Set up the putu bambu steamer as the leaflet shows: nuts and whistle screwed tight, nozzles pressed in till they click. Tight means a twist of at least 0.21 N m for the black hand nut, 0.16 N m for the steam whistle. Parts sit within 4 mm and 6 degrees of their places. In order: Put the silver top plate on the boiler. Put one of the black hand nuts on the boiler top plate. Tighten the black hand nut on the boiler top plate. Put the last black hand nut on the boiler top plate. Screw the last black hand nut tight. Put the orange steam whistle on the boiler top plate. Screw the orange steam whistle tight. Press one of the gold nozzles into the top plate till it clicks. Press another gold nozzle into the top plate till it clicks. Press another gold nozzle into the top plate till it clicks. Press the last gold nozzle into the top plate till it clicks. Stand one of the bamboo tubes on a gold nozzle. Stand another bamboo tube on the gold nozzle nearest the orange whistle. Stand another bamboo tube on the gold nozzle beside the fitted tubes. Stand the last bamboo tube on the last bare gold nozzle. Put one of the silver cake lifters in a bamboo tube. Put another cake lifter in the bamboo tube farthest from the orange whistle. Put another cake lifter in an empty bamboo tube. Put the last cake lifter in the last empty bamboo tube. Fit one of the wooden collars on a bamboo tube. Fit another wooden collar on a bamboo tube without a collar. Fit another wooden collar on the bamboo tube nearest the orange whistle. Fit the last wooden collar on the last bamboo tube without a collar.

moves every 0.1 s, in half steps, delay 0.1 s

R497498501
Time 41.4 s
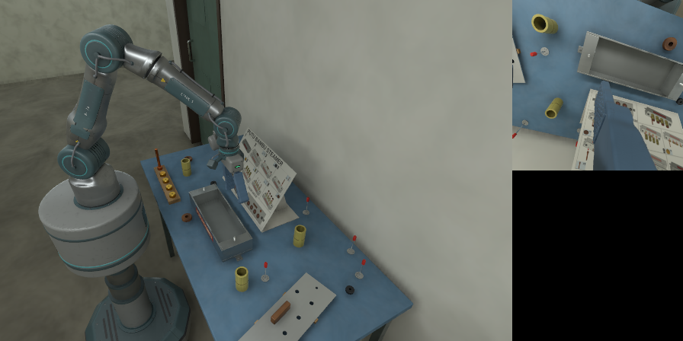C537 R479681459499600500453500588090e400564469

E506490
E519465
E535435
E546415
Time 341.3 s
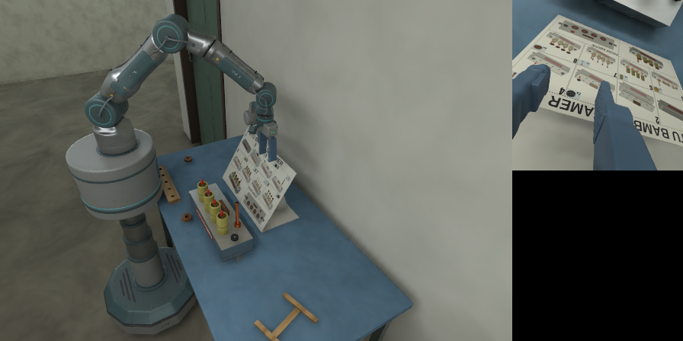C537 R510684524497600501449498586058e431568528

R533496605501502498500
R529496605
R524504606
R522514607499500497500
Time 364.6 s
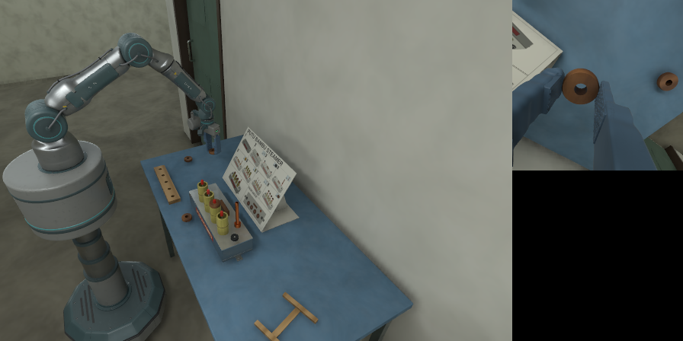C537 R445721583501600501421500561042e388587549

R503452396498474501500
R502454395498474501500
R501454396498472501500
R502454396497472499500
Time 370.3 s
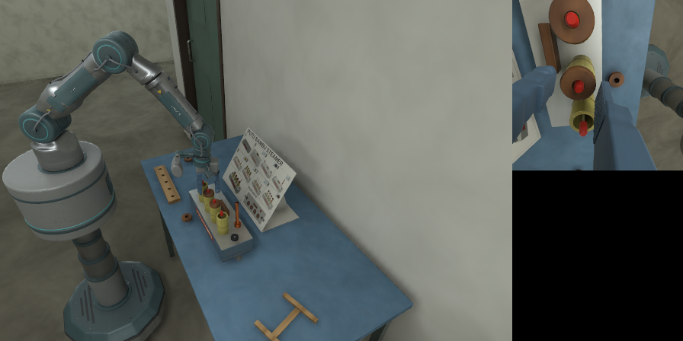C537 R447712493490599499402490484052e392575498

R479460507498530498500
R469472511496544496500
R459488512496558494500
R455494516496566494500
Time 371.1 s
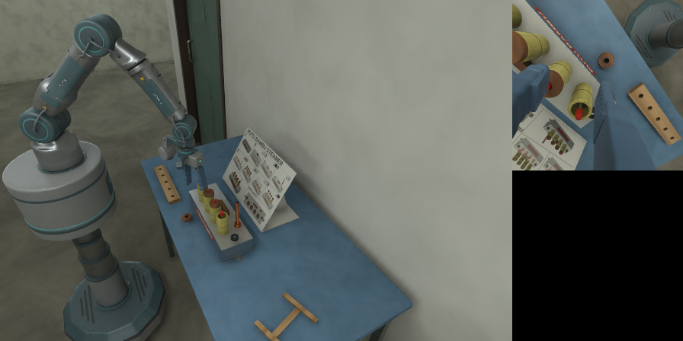C537 R434706497496600499416497554059e381563500

R459558514499558496500
R468572511500546497500
R478578506500530497500
R489580503501514498500
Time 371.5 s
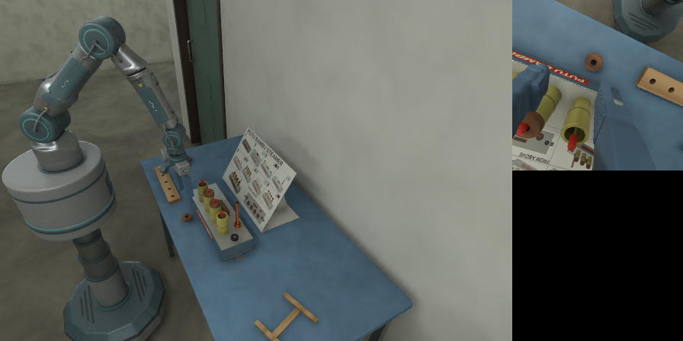C537 R426718500499600500447500585059e385567502

R495576502501504498500
R497570501
R497554501
R497536501
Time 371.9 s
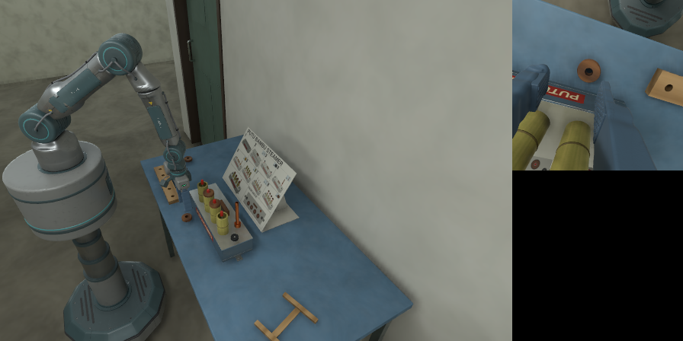C537 R425735500500600500453500588059e395579501

R497518501
hold
hold
hold
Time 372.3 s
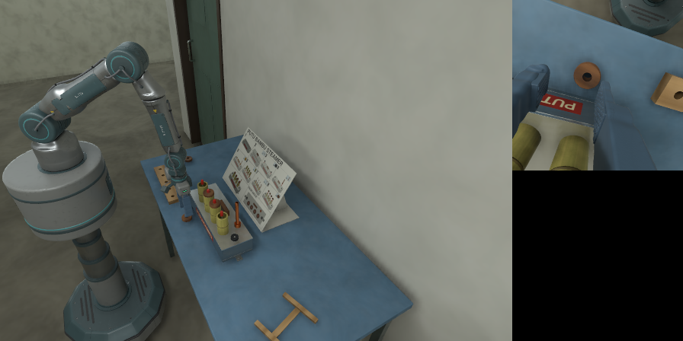C537 R424740501500600500453500588059e399584501

R496500503504500502500
R494504506509500505500
R493518510512500507500
R492530511514500508500
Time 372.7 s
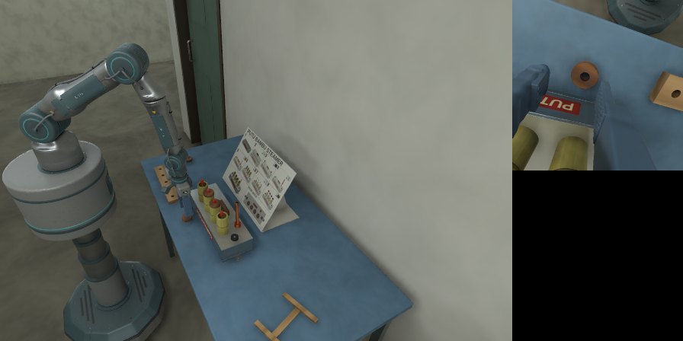C537 R424741501498600504453495588059e399584500

R495542509
R498544504504500500500
R497534501
R496518498
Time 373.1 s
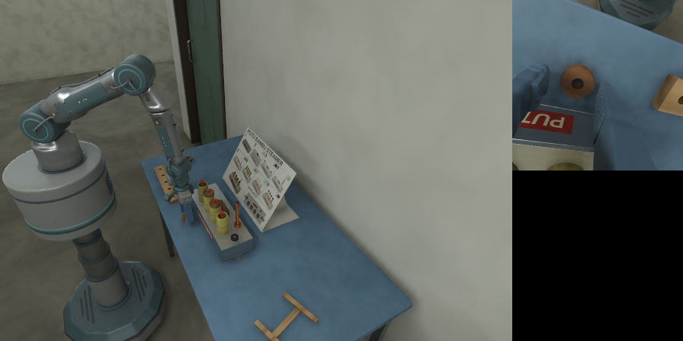C537 R424750503495599510453489588059e403592498

R499508497
R500504496
R500502496
hold
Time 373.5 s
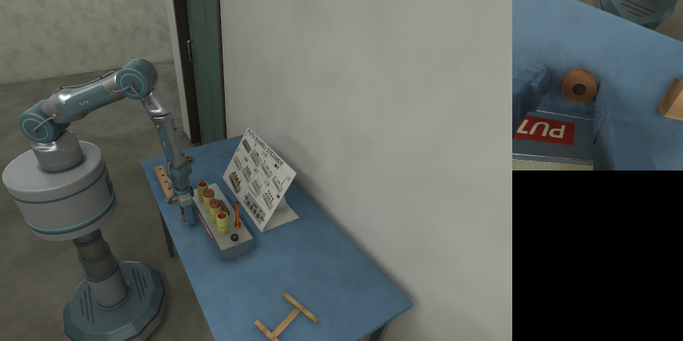C537 R424753502495599510453489588059e405595497

hold
R496498503500500500460
R497498501500500500460
R497498501500500500460
R497496501500500500460
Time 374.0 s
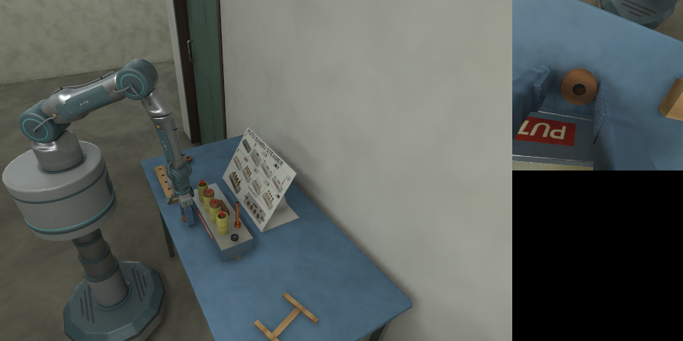C537 R424753502495599510453489588047e405596497

R497496501500500500490
R497490501500500500490
R497480501498500499490
R497462501493500496500
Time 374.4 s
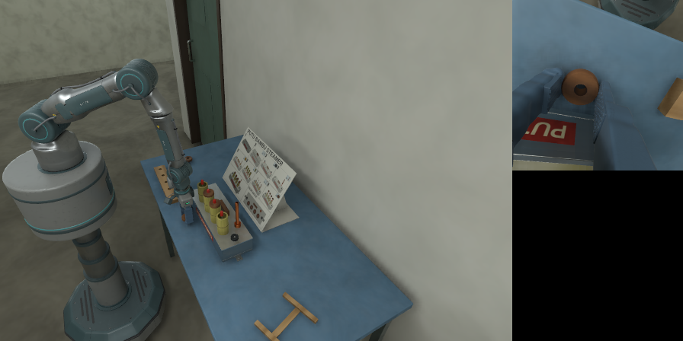C537 R424752502495599510453489588043e405595497

R498450499489500494500
R498454499488500493500
R496466498488500493500
R498480499
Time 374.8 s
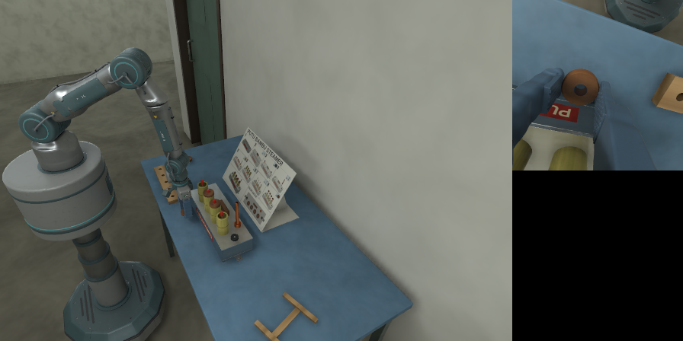C537 R424744501498600503453496588043e401587500

hold
hold
hold
R497484501
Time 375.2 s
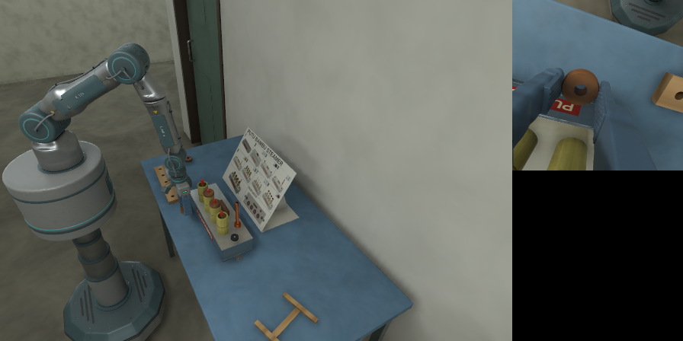C537 R424742501500600500453500588043e399585501

R497468501
R499444493500504500500
R503426481500508500500
R510416463500514500500
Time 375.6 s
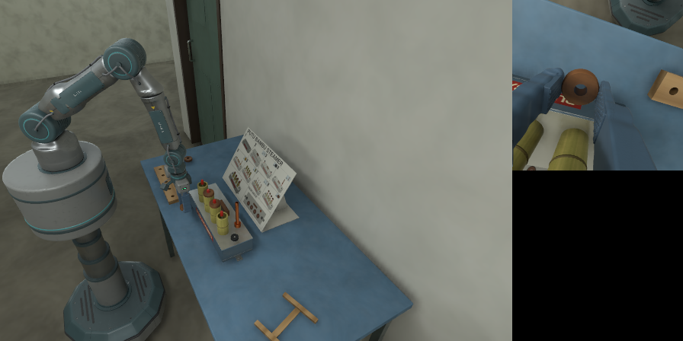C537 R424735501500600500454500589043e396579501

R518416446499522502500
R527422436499528502500
R536428432500530500500
R543430434498532499500
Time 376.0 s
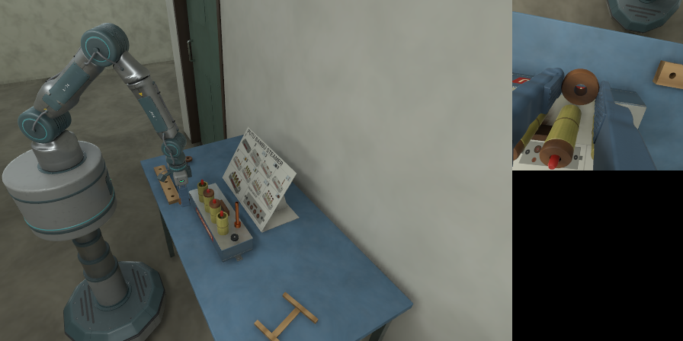C537 R429718490500600500468500595043e386568495

R550432439498536499500
R559436445498538500500
R570444449500540500500
R581462455500542500500
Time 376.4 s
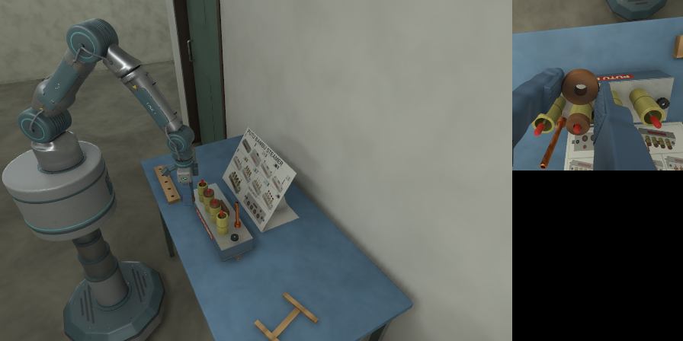C537 R440704477500600500494500600043e382565489

R591482463500544500500
R594496477498542498500
R589504488498536498500
R572512498499528498500
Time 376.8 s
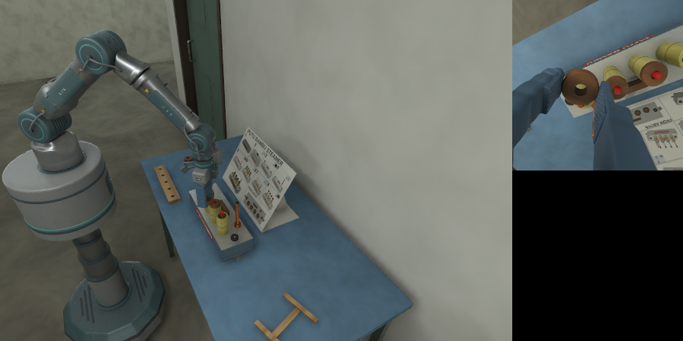C537 R459700468499600500526500597043e389573485

R553520501501520497500
R529518502500512496500
R510512502
R501502502499500498500
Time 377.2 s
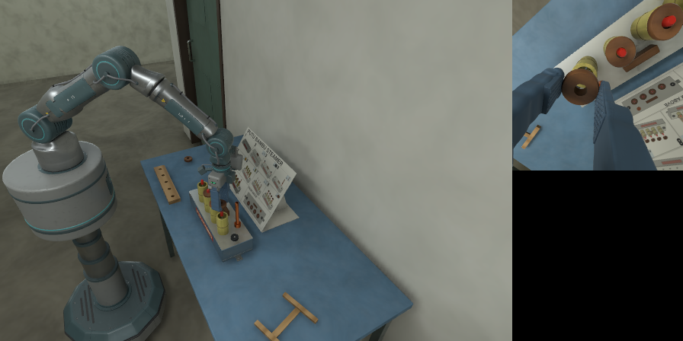C537 R472704468499600500541500591043e396583485

hold
hold
hold
R496500500502500499500
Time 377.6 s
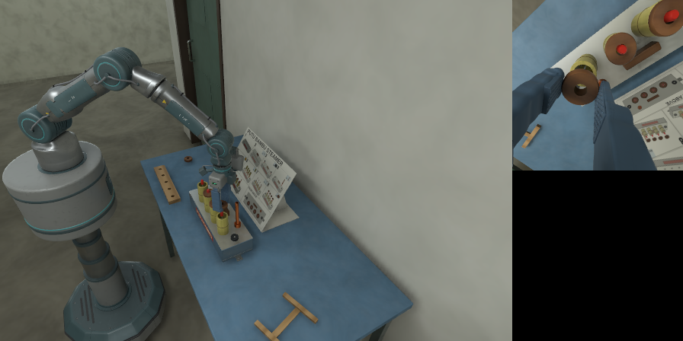C537 R472704468500600500541500591043e396583485

R496504500505500498500
R497508497511500495500
R497508497515500495500
R497506497512500497500
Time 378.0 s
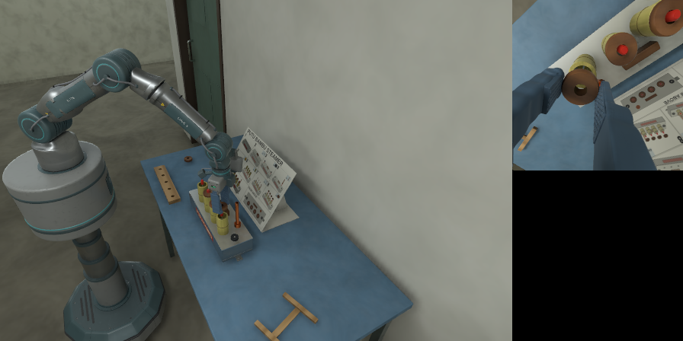C537 R472706468502600506541494591043e396584483

R497504499507500497500
R496506502
R496510502
R498516501
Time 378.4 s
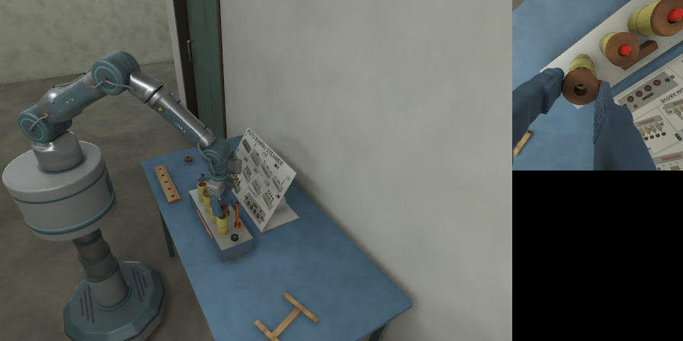C537 R472708467504599510541489591043e396585481

R498520501
R496522502
R496520502
R496514502
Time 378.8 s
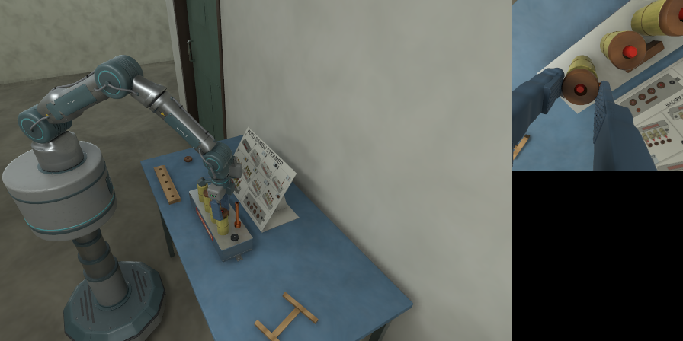C537 R472713467504599510541489591043e398588480

R498508501
R498504501
hold
R496500502
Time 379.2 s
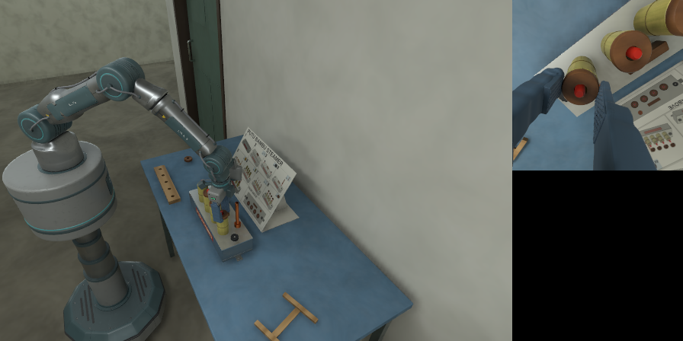C537 R472715467504599510541489591043e399589480

hold
hold
R496500502500500500510
R496500502500500500508
hold
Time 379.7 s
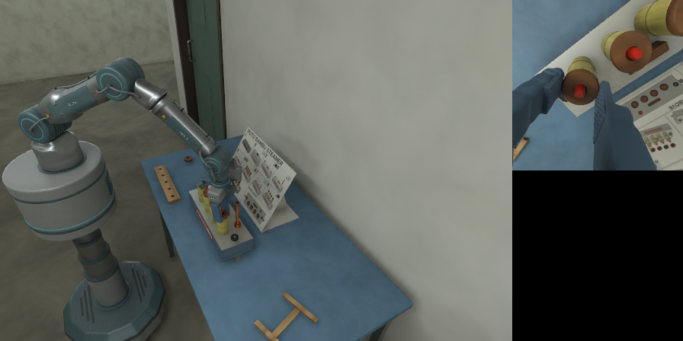C537 R472715467504599510541489591043e399589480

R497498499
R498492501
R498488505
R499480507
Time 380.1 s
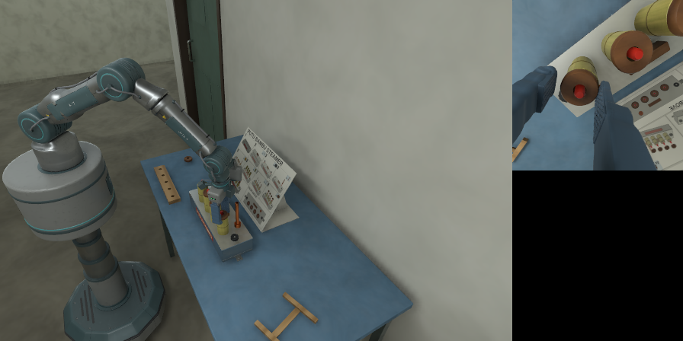C537 R472715467504599510541489591051e399589480

R499470503
R496452506
R490434516500502500500
R482432534500502500507
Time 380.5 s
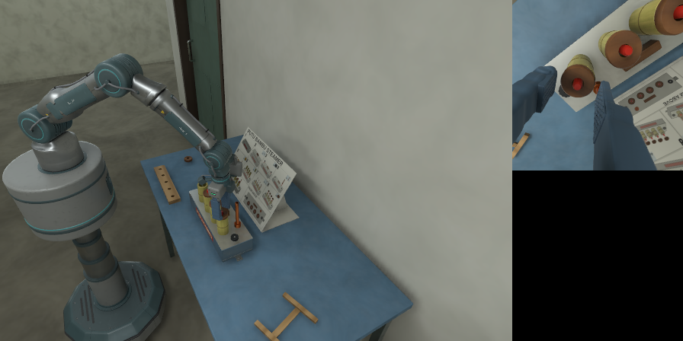C537 R472710468504599510541489591051e397586481

R475450556498502501500
R469474576499504503500
R464488592499506503500
R457496600498506501500
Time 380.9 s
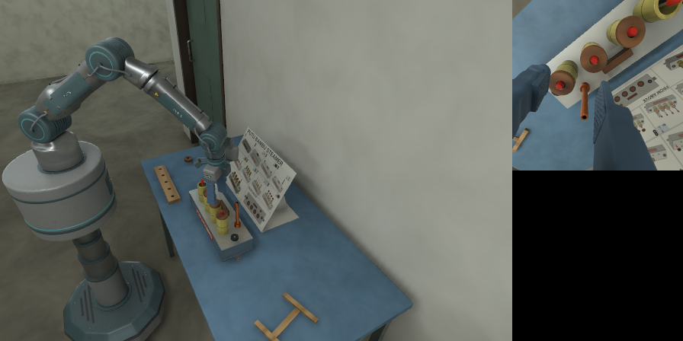C537 R468699479504600509543490590058e392576488

R455496603498506501500
R455496601
R456498602501504502500
R457500602499506503500
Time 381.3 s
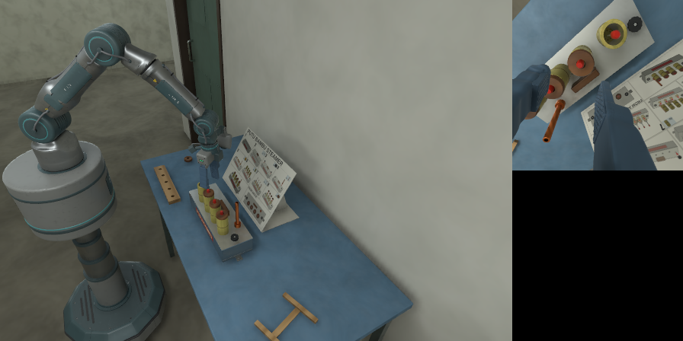C537 R459699501503600507547492588058e387569500

R458498603498506501500
R457504602498506501500
R457512601501506502500
R457524600501506502500
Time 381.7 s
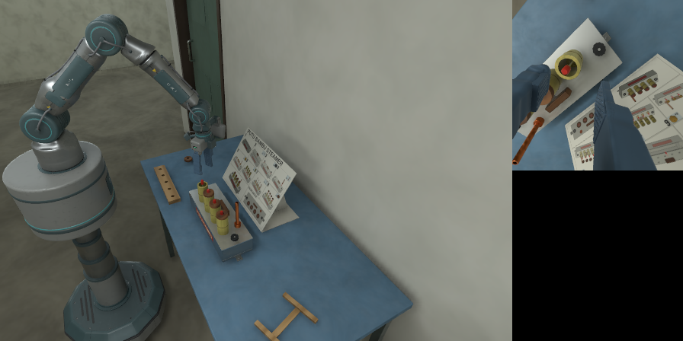C537 R451700523503600505551494586058e383565512

R459534598498504501500
R459540596498504501500
R460542594501506502500
R460542593501506502500
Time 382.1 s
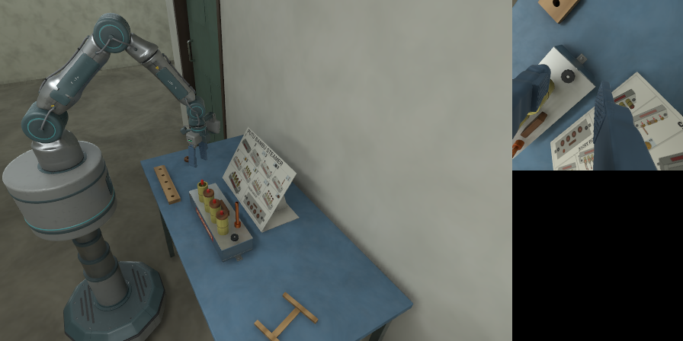C537 R442707544502600504554496584058e383567524

R461540593500504500500
R460542595500504500500
R458542594498506501500
R461542594
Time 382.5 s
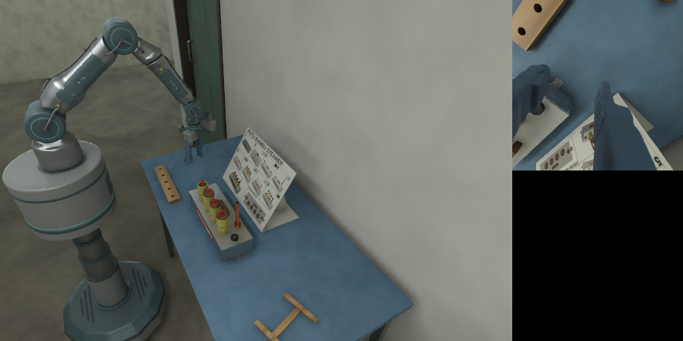C537 R434717564501600503557497582058e384573538

R461540593500504500500
R461540593500506500500
R459540593500506500500
R461542593501504502500
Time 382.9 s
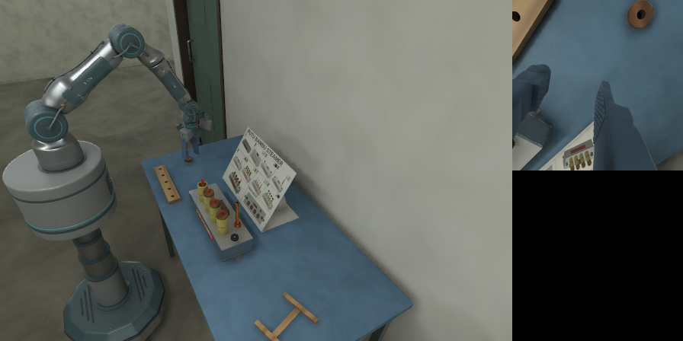C537 R426726584501600501561499579058e382581553

R460542592501504502500
R463540586500506500500
R468536578500504500500
R476528559500502500500
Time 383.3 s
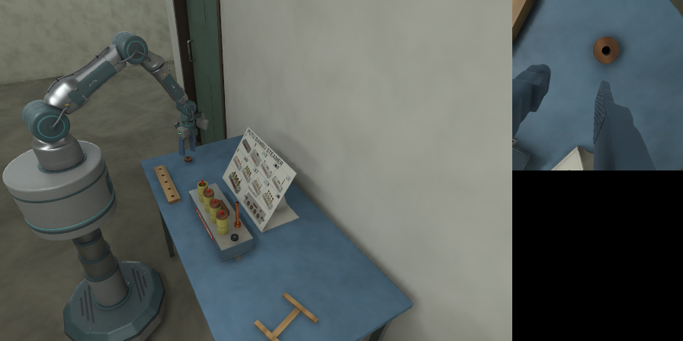C537 R418736604500600500564500577058e378592567

R484518534501502502500
R492508515
R498500504
R498496501502500499500
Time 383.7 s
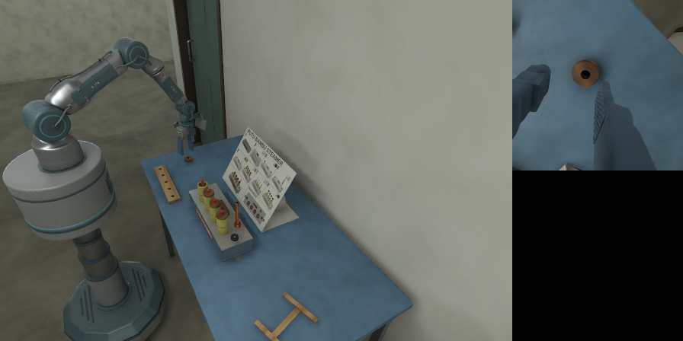C537 R414741613500600499565501576058e376598572

R499496498
hold
R500502497502500499500
R500506500505500496500
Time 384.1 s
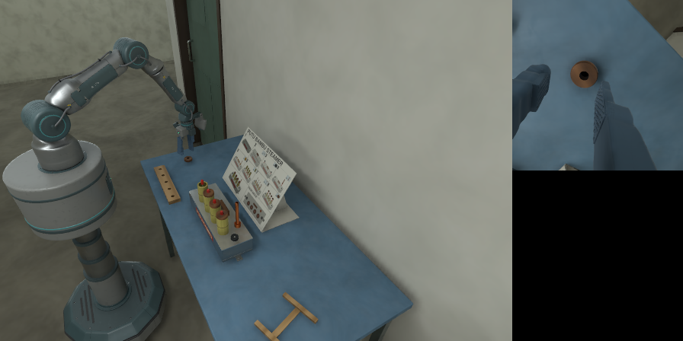C537 R414740614500600500565500576058e376598573

R500518500509500492500
R501530502512500490500
R500540500511500491500
R500542500
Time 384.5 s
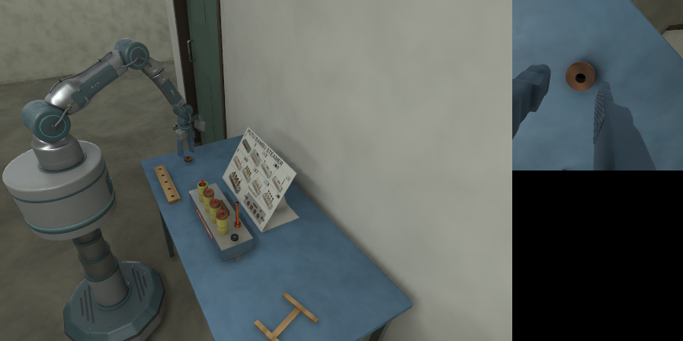C537 R414745614505600505565493576058e376599573

R499534498
R499520498502500499500
R497508497
R496504493
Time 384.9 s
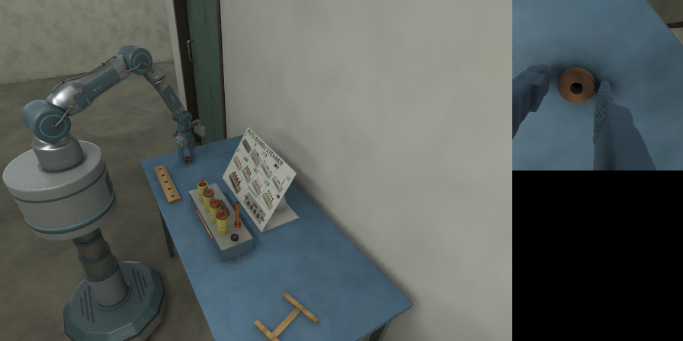C537 R414753615507599508565489575058e378605575

R496502493
hold
hold
R499498498500500500460
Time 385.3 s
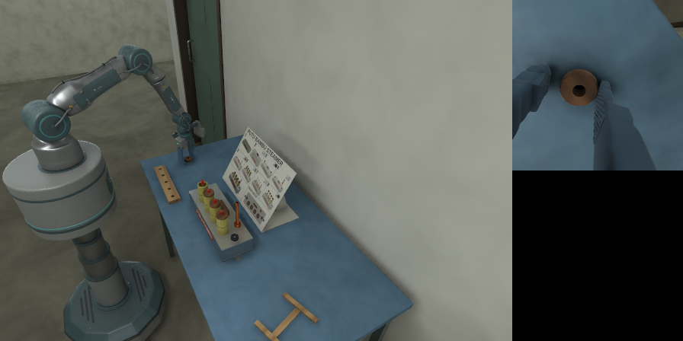C537 R414754614507599508565489575058e378605575

R499498498500500500460
R497496497500500500460
R499496496500500500460
R500496497500500500490
R499498498500500500490
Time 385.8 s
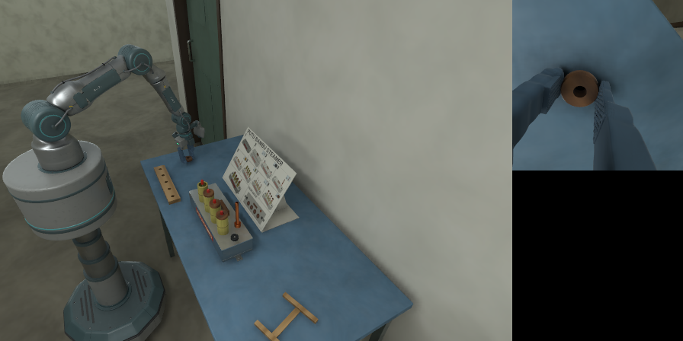C537 R414754614507599508565489575043e378605575

R499496498500500500490
R499490498
R500478497
R499462496497500505500
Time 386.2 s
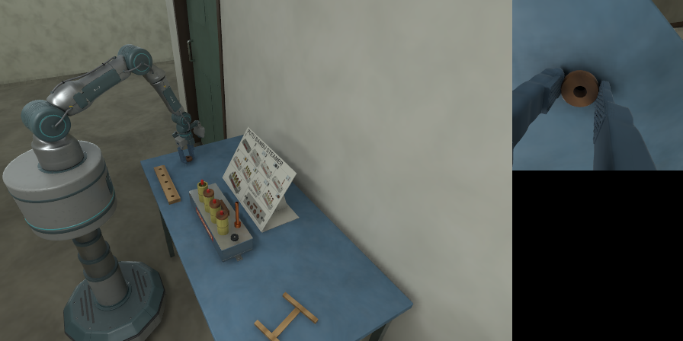C537 R414753614507599508565489575043e378605575

R496450495492500509500
R496452495488500510500
R497464497489500509500
R500480497494500505500
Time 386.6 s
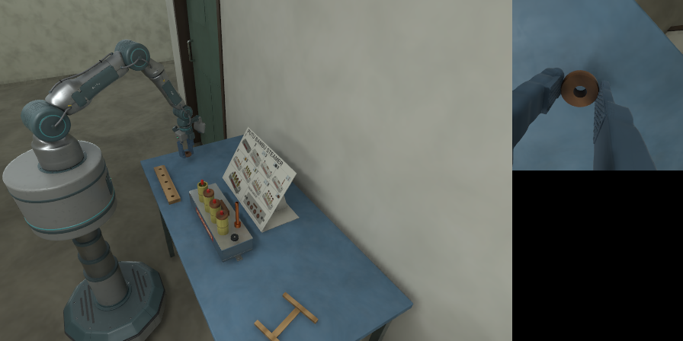C537 R413745613502600503565496576043e376599573

hold
hold
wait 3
R499498496
hold
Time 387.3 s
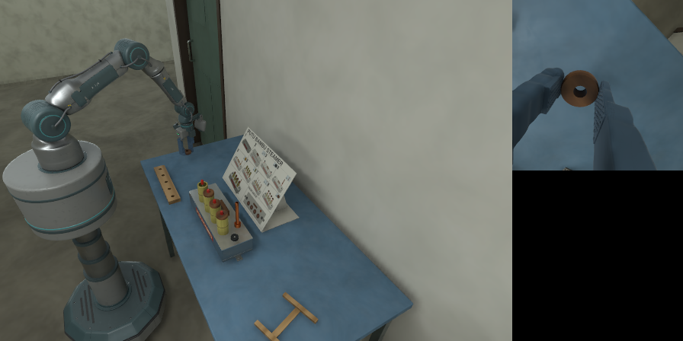C537 R413742613500600500565500576043e376599573

R499496496
hold
R500496497
R502496496
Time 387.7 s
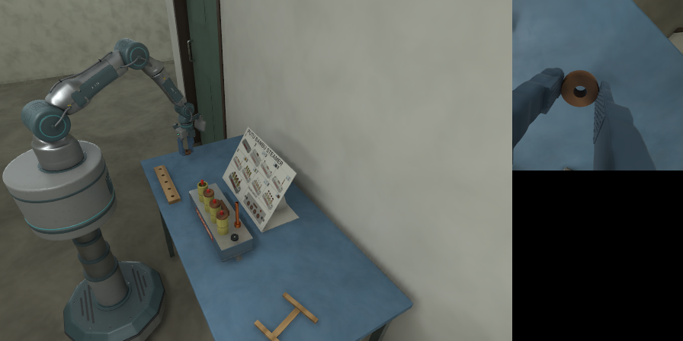C537 R413742613500600500565500576043e376599573

R504490486
R506480474
R515466450
R524454429
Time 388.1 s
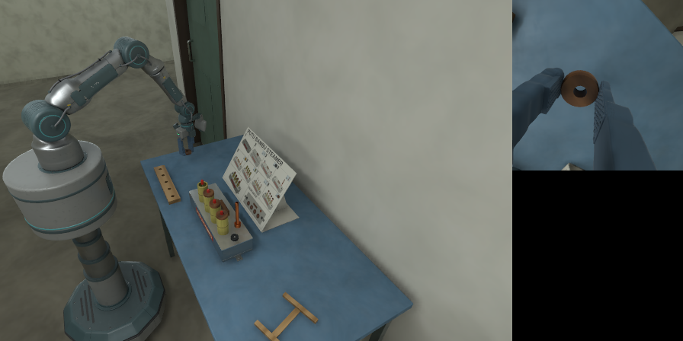C537 R415740609500600500565500576043e377597571

R529450414500502500500
R533452406
R532452403
R534452402
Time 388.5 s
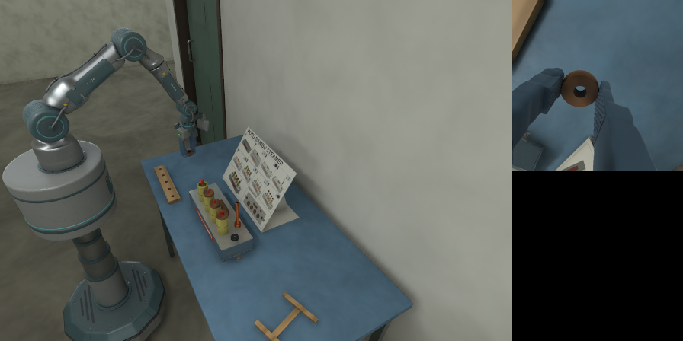C537 R421730591500600501566499575043e380586560

R534452402497502500500
R534452402
R534452403
R534452403
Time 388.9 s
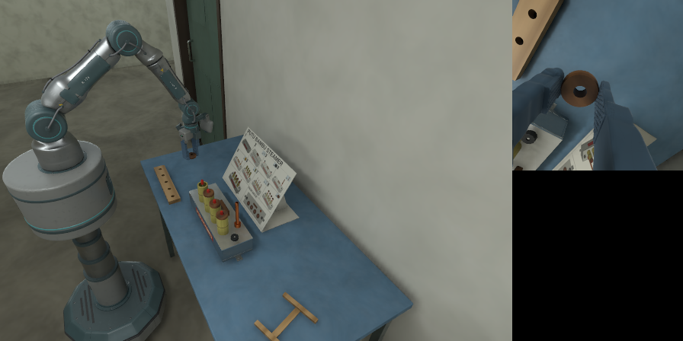C537 R429720571500600501566499575043e382577546

R533452404
R531454403
R533454404499502501500
R533452404
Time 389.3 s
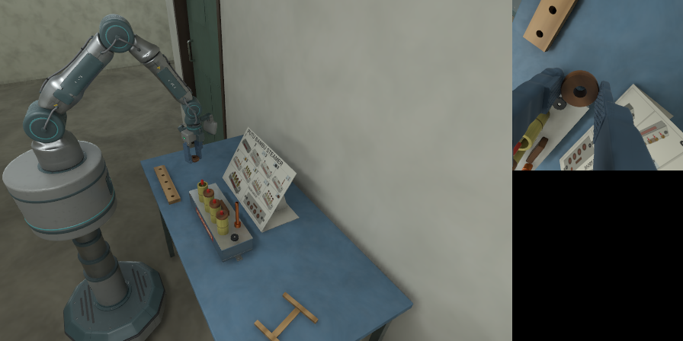C537 R436710550500600501566500575043e383569531

R534454403
R533458403
R535470404499502499500
R532484407
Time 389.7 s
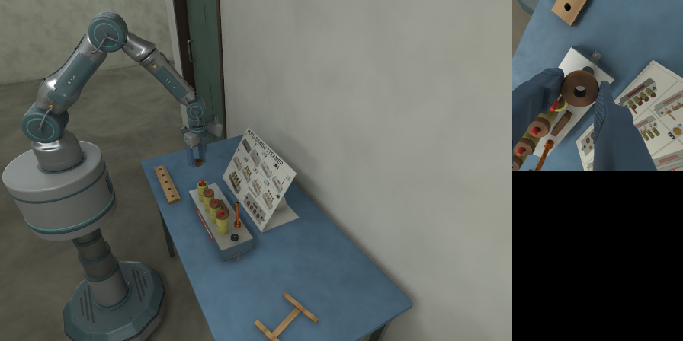C537 R444701529500600501567500574043e382565518

R526504422
R518518443
R511520468
R503514486
